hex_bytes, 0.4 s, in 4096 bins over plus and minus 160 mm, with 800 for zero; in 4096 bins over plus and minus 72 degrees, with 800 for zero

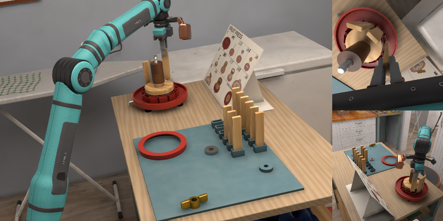R -73 615 1882, 0 100 -1, 31 1 95, 10. Base. Camera 820, -5 43 90, 99 11 0

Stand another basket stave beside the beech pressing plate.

8617AB842800800800FF7800800800
